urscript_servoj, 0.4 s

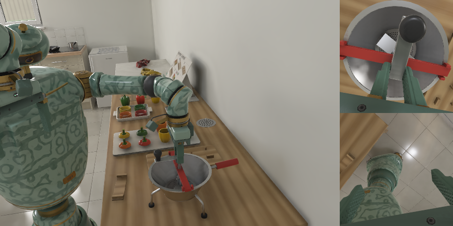R joints 136 51 -86 114 -107 142 -165, 345 -225 1254, 0 0 -100, 0 -100 0, 110. L joints 96 18 -78 71 131 -126 -44, 565 102 1055, -1 -1 -100, -62 79 0, 21. Torso joints 329. Base. Camera 880 -531 1521, -43 81 -40, 89 45 -6
servoj([2.3760, 0.8926, -1.4953, 1.9849, -1.8751, 2.4805, -2.8810]) # right
rq_move(0) # right
servoj([1.6818, 0.3129, -1.3532, 1.2418, 2.2812, -2.2075, -0.7739]) # left
rq_move(205) # left
set_torso([0.329])
set_base([0.000, 0.000, 0.0000])

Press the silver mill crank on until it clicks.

servoj([2.3753, 0.8938, -1.4949, 1.9861, -1.8750, 2.4801, -2.8805]) # right
servoj([1.6603, 0.3046, -1.3508, 1.2317, 2.2614, -2.1936, -0.7864]) # left
rq_move(255) # left
set_base([0.000, 0.000, -0.0005])
